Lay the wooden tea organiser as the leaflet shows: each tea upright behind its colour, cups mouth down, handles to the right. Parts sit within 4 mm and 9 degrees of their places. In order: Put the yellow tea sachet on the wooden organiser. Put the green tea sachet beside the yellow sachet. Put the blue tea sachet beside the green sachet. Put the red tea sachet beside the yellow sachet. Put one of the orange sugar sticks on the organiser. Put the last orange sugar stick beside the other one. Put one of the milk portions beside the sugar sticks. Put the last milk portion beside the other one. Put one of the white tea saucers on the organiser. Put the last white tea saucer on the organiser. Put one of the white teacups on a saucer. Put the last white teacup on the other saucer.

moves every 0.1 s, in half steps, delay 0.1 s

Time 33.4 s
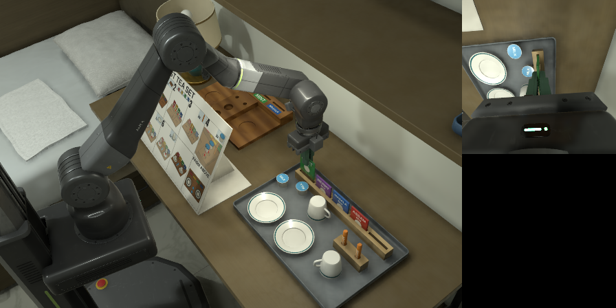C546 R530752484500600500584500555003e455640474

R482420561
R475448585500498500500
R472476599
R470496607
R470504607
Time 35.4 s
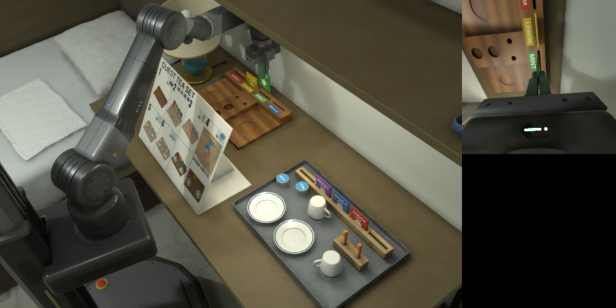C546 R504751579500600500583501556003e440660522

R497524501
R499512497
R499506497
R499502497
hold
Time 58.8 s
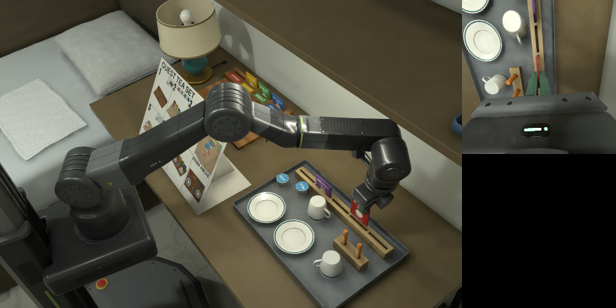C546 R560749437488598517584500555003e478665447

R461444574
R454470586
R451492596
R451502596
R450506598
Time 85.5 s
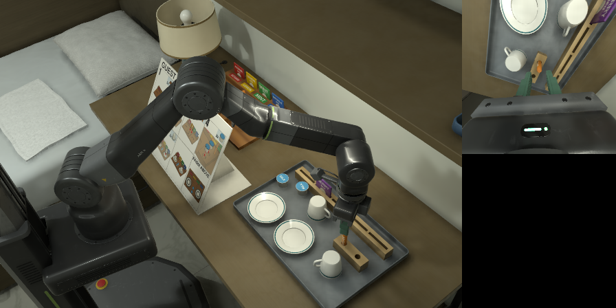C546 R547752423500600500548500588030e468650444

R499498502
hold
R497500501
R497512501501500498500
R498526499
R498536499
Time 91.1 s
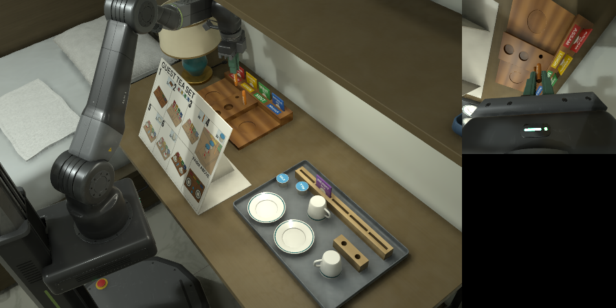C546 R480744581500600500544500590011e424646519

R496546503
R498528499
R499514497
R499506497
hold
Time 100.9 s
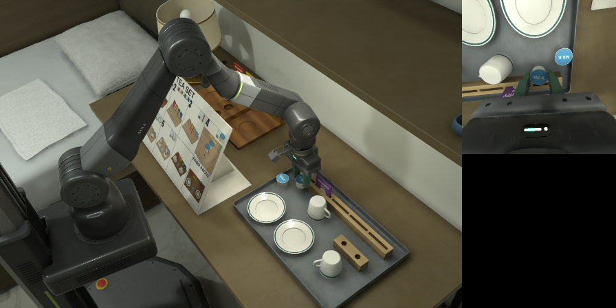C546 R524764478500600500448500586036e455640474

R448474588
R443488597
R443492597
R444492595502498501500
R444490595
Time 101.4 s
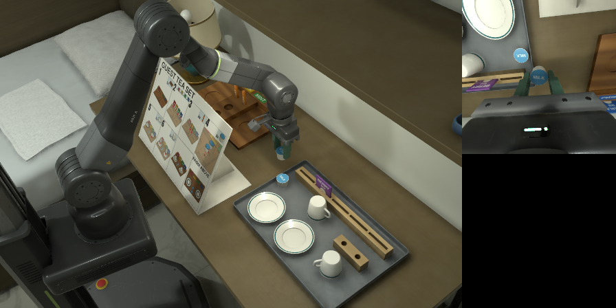C546 R510759502500600499447501585036e444635485

R443492594500498500500
R443492594500498500500
R444492595
R444490595502498501500
R444492595
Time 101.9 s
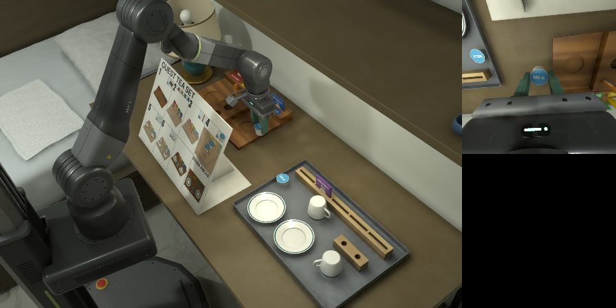C546 R495757528500600499446501584036e434635497

R444492595503498499500
R444492595
R445490593502498501500
R446492591
R449496586
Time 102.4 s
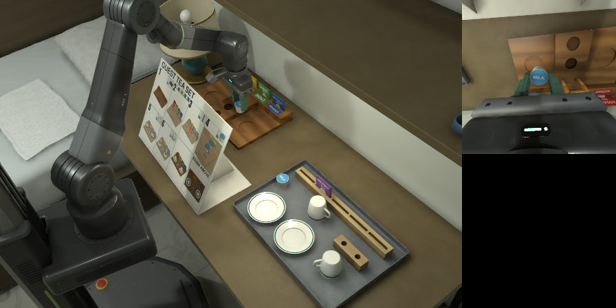C546 R480755554500600500444500583036e425637509

R457506568
R471518548
R482530529
R489538515
R494534506
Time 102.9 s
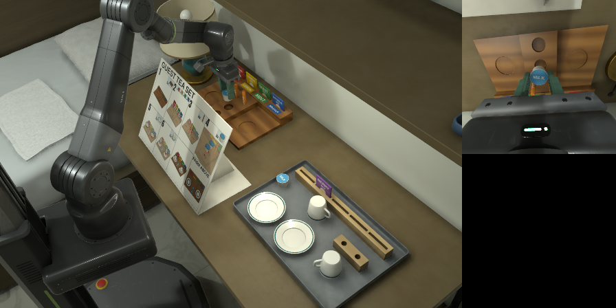C546 R472760569500600500444500583036e423643517

R498524499
R499512497
R499504497
hold
hold
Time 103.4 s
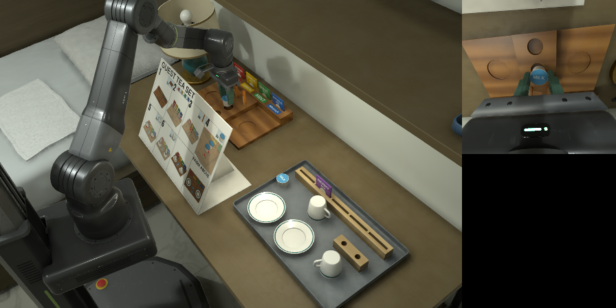C546 R471765570500600500444500583036e424645519

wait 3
R500498496
hold
hold
R499498497
hold
hold
R499502497
R500508496
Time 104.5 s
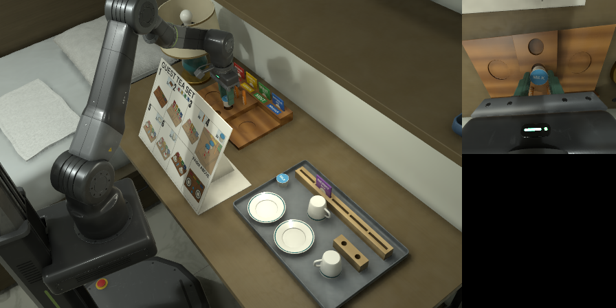C546 R472765569500600500444500583036e424645518

R500510496
R499508497
R498508499
R498508499
R499508497
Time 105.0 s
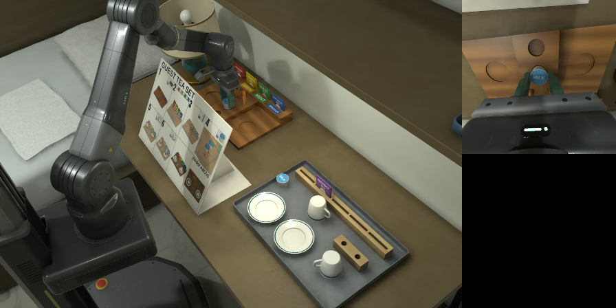C546 R472768569500600500444500583036e424646519

R499506497
R499506497
R499506497500498500510
R499506497
R498502499500500500500
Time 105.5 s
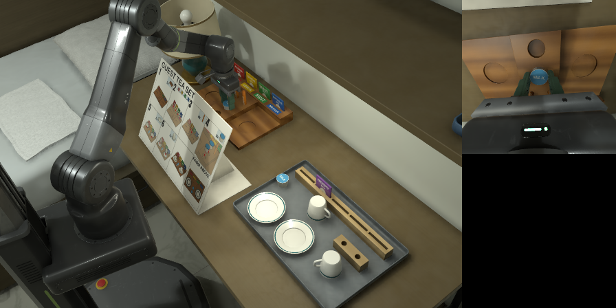C546 R472770569500600500444500583036e425647520

hold
hold
R499498497
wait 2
R499476497
R499452497
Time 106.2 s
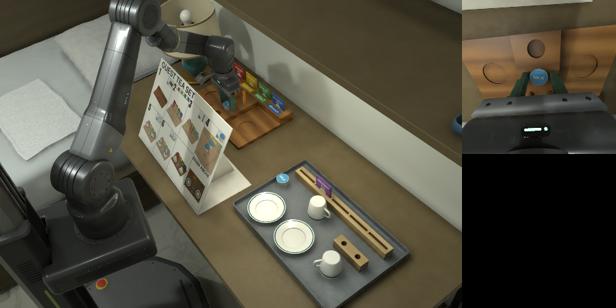C546 R472769569500600500444500583046e425647520

R500428496500506500500
R504420489501514503500
R516430468503518504500
R527452444503522504500
R538478420502526505500
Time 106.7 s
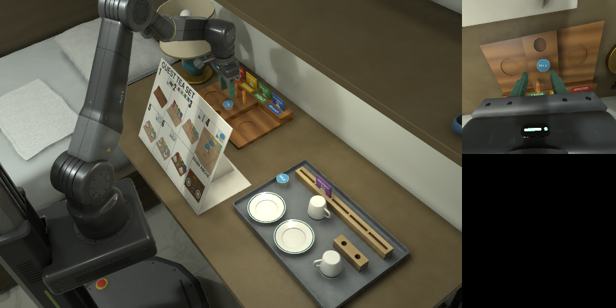C546 R475752562498600501455498589046e423637510

R543496407502530505500
R546504402502534505500
R545504404501536507500
R544504405501536507500
R543504407501536507500
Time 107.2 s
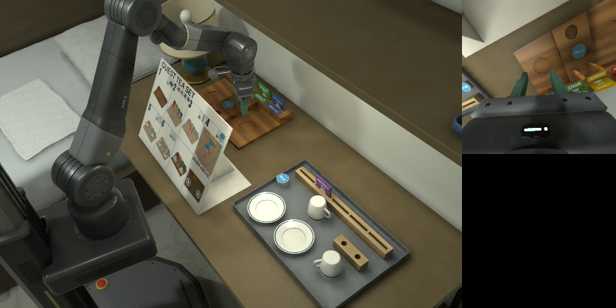C546 R486752540493600504482495598046e430634500

R542504409501536507500
R544504410498536508500
R543504407498536508500
R544506405498536508500
R545506404498534508500
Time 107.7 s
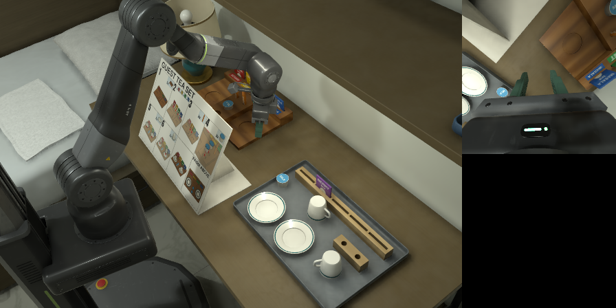C546 R499754513487599507520495598046e442634486

R548504403498532508500
R548504403498530508500
R544506405498528508500
R537512422497522505500
R526522441496514503500
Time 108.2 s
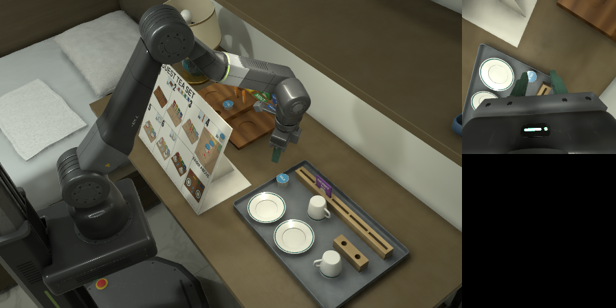C546 R512756488482598510545499589046e452638474

R512536463497508501500
R501546478500502500500
R495538493
R496526500
R496512503
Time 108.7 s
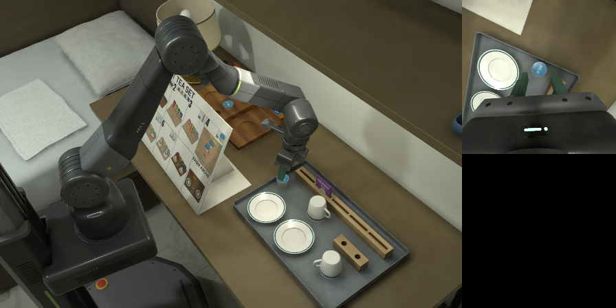C546 R513766483481598510548500588046e458642473

R497506501
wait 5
R497498501
hold
R497500501
hold
hold
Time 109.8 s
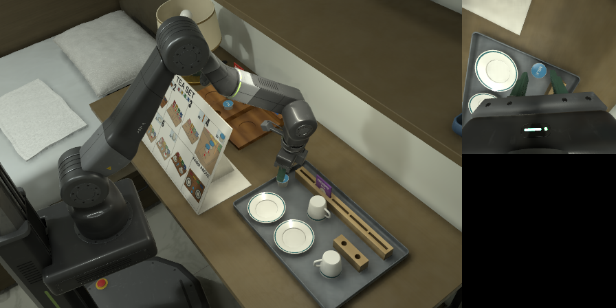C546 R513767483482598510548500588046e458643473

R497514501
R495530502
R492536502
R492528502
R495514502
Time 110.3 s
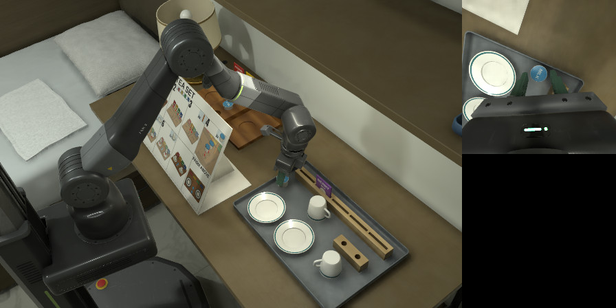C546 R512773483482598510548500588046e461646474

hold
hold
R497500501500502500485
hold
hold
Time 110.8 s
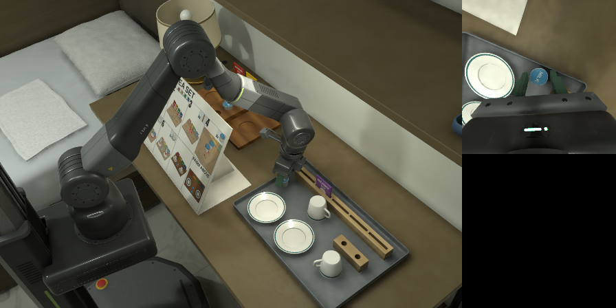C546 R512774484481598510549500587044e461646474

R500498500
hold
hold
R498498499
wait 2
R497474501
R495450509
R486438533
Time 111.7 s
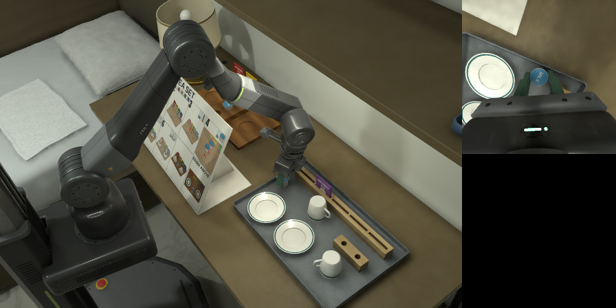C546 R512771484482598510549500587036e459643474

R477442561
R466452582498498499500
R455462592500496500500
R444476595500492500500
R436490593500490500500
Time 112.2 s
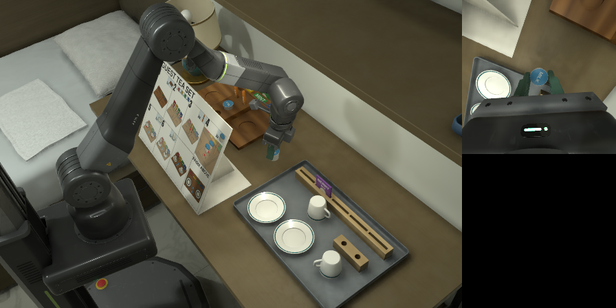C546 R503758503482598509547500588036e447636483

R433500591502488501500
R434502589502486501500
R434502589502486501500
R432502588501486498500
R432502588501484498500
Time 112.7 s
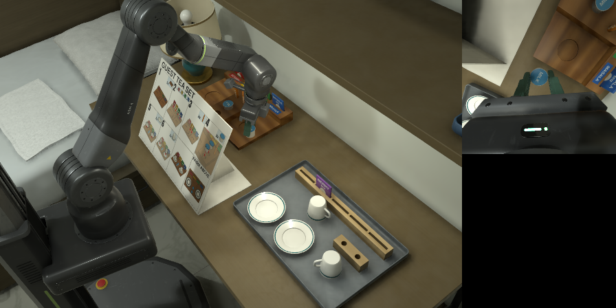C546 R487758526481598507537501593036e439635493

R431502590502484501500
R433502591502486501500
R435504587502488501500
R441502577502488501500
R449502566502492501500
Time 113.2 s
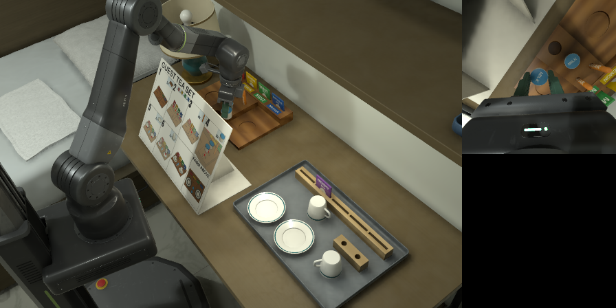C546 R468759552480598504523500597036e427637508

R463504546502494501500
R477510528
R488516514
R494518506500500500500
R497512501
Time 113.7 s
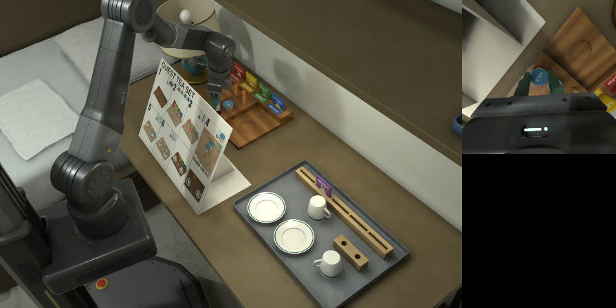C546 R460763562480598504519500598036e424640513

R499506497
R499502497
hold
hold
hold
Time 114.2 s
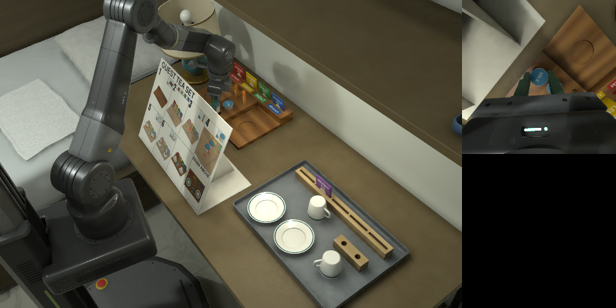C546 R460764562480598504519500598036e425641514

hold
hold
R500498496
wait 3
R497500496
R498504495
R498508495498500499500
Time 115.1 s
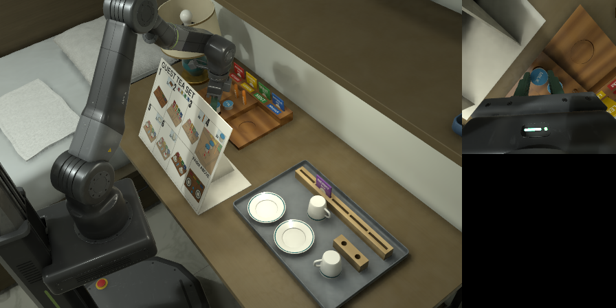C546 R460765562480598504519500598036e425641514

R499508497
R498508499
R499508497
R499508497
R499508497
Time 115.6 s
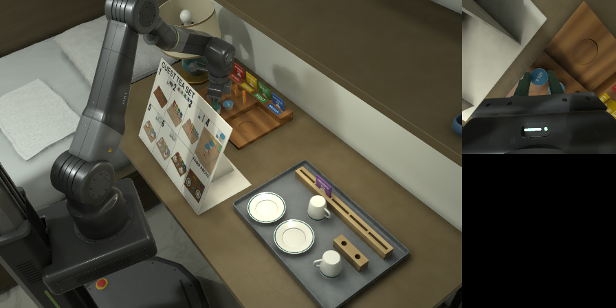C546 R460767562480598503519501598036e425643515

R499508497
R499508497
R498506499500500500510
R498502499500500500506
hold
